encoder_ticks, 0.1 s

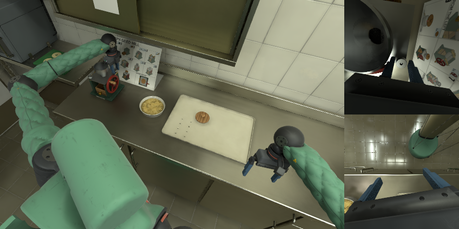R joints 105 79 -92 133 -65 107 -145, 469 -387 269, -29 0 -96, -36 92 11, 110. L joints 70 73 -64 94 -95 97 111, 744 620 162, 0 0 -100, 100 3 0, 35. Torso joints 667. Base. Camera 35 -197 999, 55 28 -79, 51 -86 5
3243,2951,1001,3559,1307,3263,394,110,2845,2877,1320,3116,963,3149,3313,35,667,0,0,2048

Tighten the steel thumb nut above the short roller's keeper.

3242,2951,1001,3559,1307,3263,394,110,2837,2875,1330,3115,960,3151,3539,0,667,0,0,2048
